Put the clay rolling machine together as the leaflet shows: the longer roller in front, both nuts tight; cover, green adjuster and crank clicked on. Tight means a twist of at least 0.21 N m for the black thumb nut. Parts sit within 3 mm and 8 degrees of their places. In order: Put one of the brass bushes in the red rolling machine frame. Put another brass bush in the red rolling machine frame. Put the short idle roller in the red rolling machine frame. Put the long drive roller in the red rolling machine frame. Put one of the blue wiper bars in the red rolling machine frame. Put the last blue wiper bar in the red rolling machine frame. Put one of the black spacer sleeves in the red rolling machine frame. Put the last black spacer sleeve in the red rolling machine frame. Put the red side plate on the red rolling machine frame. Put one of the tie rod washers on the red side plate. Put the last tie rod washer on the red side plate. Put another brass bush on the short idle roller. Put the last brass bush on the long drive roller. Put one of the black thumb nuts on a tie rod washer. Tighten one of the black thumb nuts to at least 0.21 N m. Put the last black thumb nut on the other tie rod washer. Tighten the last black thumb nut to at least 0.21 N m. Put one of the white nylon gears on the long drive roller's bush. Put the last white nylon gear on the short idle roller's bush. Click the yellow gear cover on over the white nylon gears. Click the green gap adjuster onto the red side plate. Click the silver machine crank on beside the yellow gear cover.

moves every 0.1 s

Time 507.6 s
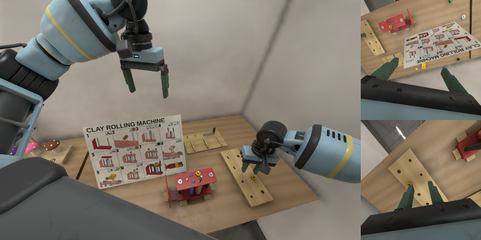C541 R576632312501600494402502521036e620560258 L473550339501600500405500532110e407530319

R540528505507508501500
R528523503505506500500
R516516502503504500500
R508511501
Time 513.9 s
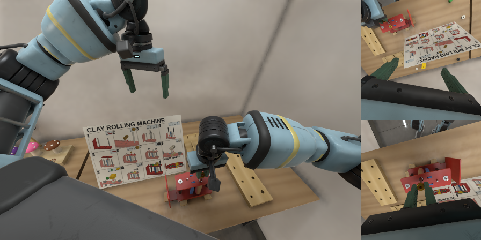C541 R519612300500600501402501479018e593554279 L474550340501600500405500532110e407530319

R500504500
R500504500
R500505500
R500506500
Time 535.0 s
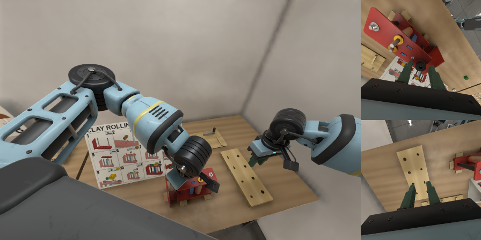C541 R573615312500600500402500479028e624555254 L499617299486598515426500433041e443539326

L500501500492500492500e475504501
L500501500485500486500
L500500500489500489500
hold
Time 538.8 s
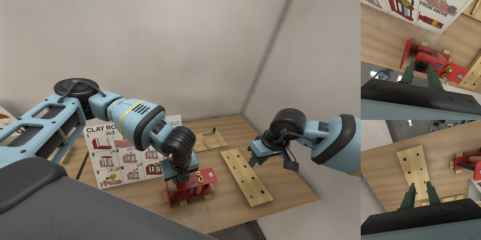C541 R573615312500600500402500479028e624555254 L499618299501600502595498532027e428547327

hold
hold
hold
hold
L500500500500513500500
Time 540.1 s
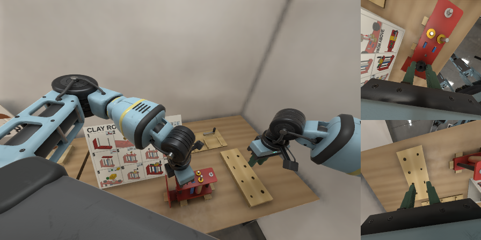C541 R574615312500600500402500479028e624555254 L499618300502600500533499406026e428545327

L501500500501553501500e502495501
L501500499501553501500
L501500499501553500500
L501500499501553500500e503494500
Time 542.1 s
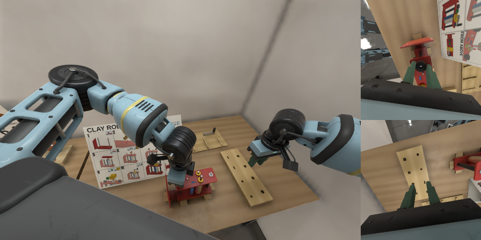C541 R574615312500600500402500479028e624555254 L499618300501600501525499597026e431539326

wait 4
L501499500
hold
hold
L501499499501500500510
L501499499501500500507
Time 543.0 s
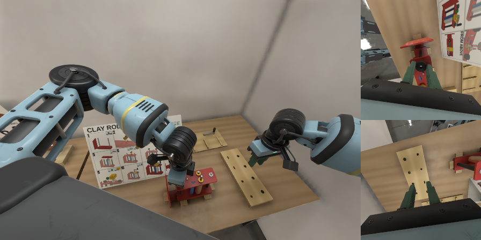C541 R574615312500600500402500479028e624555254 L499618299501600501525499597035e431539326

hold
hold
L499500501500488500500e500497500
L499500501500466500500
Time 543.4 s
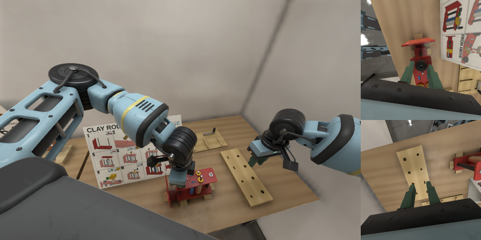C541 R574615312500600500402500479028e624555254 L499618299501600502510498599033e431538326

L500500500500452500500
L500500499500447499500e500502500
L500500500500447499500
L500500500500447500500
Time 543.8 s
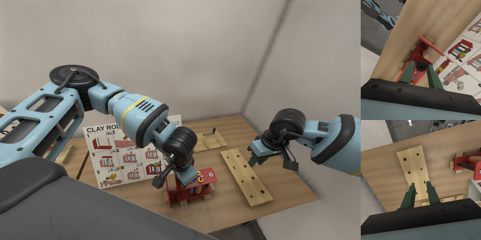C541 R574615312500600500402500479028e624555254 L499618299500600502436499577033e431539327

L500500500499447500500e499503500
L500500500499447499500
L500500500500447499500
L500501500500447500500e500502501
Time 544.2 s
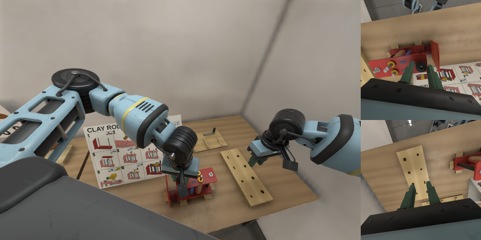C541 R574616312500600500402500479028e624555254 L499618299500600501400500506033e431541327

L500500500500447500500
L500500500500447500500
L500500500500447499500e498502500
L500500500500447499500
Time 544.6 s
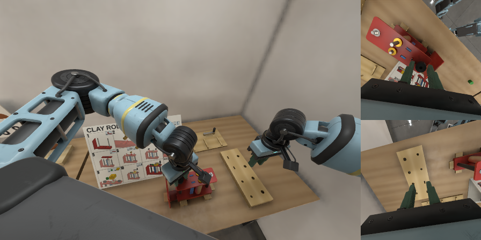C541 R574615312500600500402500479028e624555254 L499618299500600500427500432033e430542327

L500500500500448500500
L500500500500447500500e499502500
L500500500500447499500
L500500500500447499500
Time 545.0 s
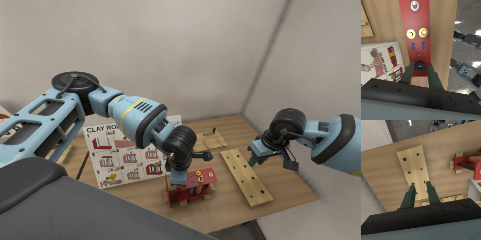C541 R574615312500600500402500479028e624555254 L499618299501600500499500400033e430543327

L500500500499447500500e499503500
L500500500500447500500
L500500500500448500500
L500500499500448499500e499503500
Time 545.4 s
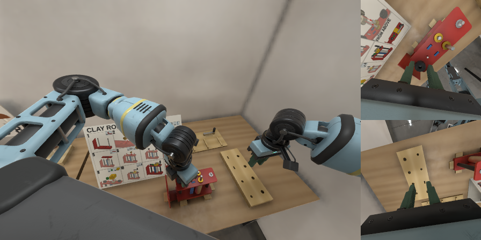C541 R574615312500600500402500479028e624555254 L499618299501600500572499431033e429545327

L500500500500447499500
L500500500500447500500
L500500500500447500500e501502500
L500500500500447500500
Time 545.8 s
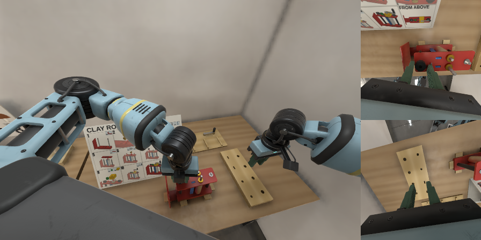C541 R574615312500600500402500479028e624555254 L499618299501600501600499505033e429547327

L500500500500459500500
L500501500500481500500
hold
hold
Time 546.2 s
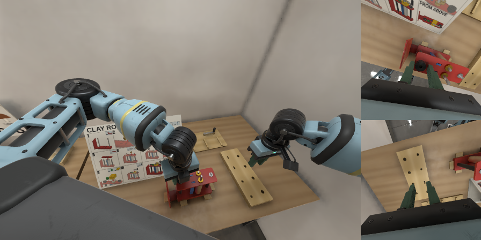C541 R574615312500600500402500479028e624555254 L499618299501600502595498531033e429548327

L500500500500500500483
hold
hold
hold
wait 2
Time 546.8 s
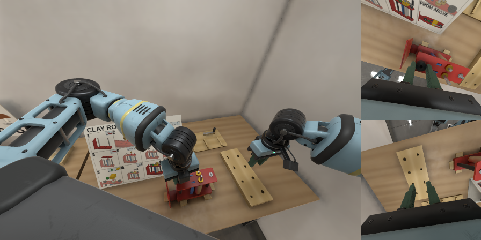C541 R574615312500600500402500479028e624555254 L499618299501600502595499531027e429548327

L501500500500512499500
L501500500500534500500e500495500
L501500500500549500500
L501500500500553500500
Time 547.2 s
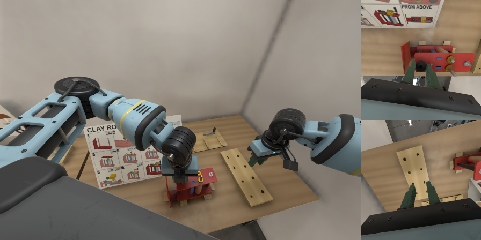C541 R574615312500600500402500479028e624555254 L499618299501600501599499488027e429547327

L501500500500553500500e501495500
L502500500500553500500
L502500500500554500500
L502500500500554500500
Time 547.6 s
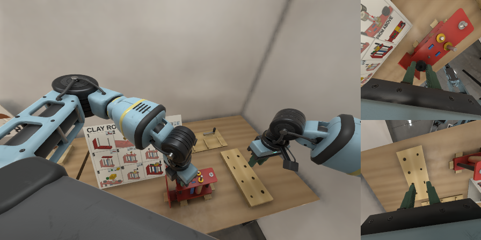C541 R574615312500600500402500479028e624555254 L499618299501600500560499420027e429545327

L502500499501553500500e504494500
L502500499501554500500
L502500499501554500500
L502500499500553500500
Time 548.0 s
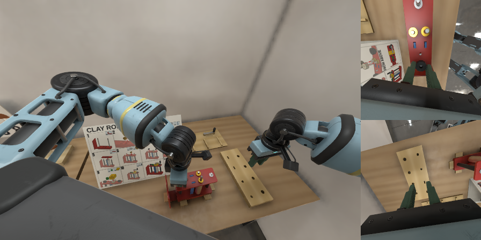C541 R574615312500600500402500479028e624555254 L499618299501600500484500401027e429543327

L502500499500554500500e504495500
L502500499500554500500
L502500499500554500500
L502500499500554500500e503496499
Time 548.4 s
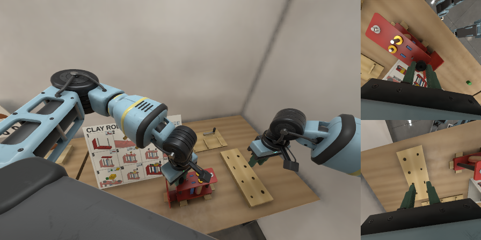C541 R574615312500600500402500479028e624555254 L499618299500600500417500445027e430542326

L502500498500553500500
L501500498500553500500
L501500498500553500500
L501500498500554500500e502496500
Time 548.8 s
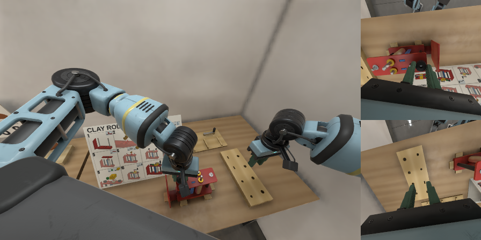C541 R574616312500600500402500479028e624555254 L499619300500600501402499522027e431541327

L501500498500554500500
L500500498500553500500
L500500498500553501500e502496500
L500500498500553501500
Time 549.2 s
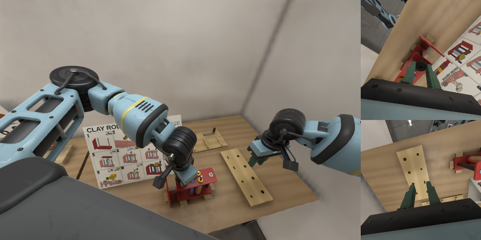C541 R574615312500600500402500479028e624555254 L499618299501600502449499586027e431539326

L500500498500553501500
L500500499501554501500e501496500
L500500499501542501500
L500500499501520500500
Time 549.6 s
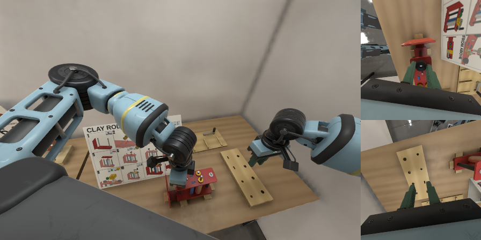C541 R574615312500600500402500479028e624555254 L499618299501600501520499598027e431538326

hold
hold
L500500499501500500510
L500500499501500500507
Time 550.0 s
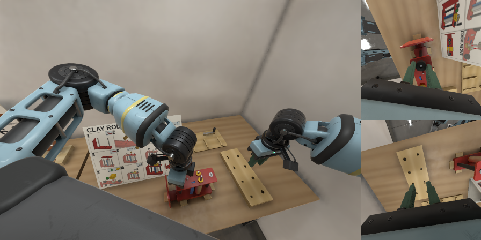C541 R574615312500600500402500479028e624555254 L499618299501600501525499597031e432538326

L499500500
L499500501500499500500
L499500501500496500500
L500500500500477500500
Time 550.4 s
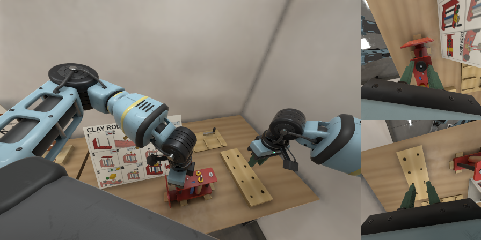C541 R574615312500600500402500479028e624555254 L499618299501600502523498597034e431538326

L500500499500457499500e500501500
L500500500500449499500
L500500500499447500500
L500500500499447500500e500502500
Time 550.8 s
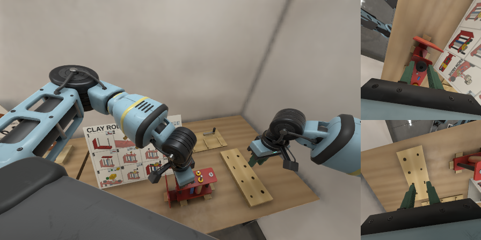C541 R574615312500600500402500479028e624555254 L499618299500600501453499588034e431540327

L500500500500447499500
L500500500500448499500
L500500500499447500500e499503501
L500500500499447500500
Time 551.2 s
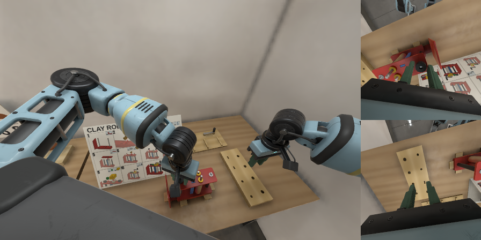C541 R574615312500600500402500479028e624555254 L499618299500600501403500526034e431541327

L500500500500447499500
L500500500500448499500e498502500
L500500500500447500500
L500500500500447500500
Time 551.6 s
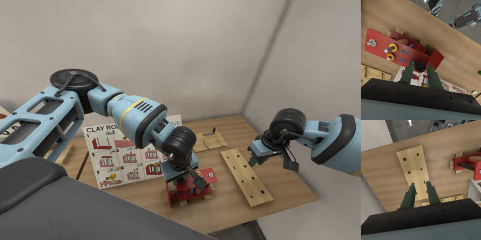C541 R573615312500600500402500479028e624555254 L499618299500600501414501448034e430542327

L500500500500447499500e499503499
L500500500500447499500
L500500500499447499500
L500501500499448499500e499503500
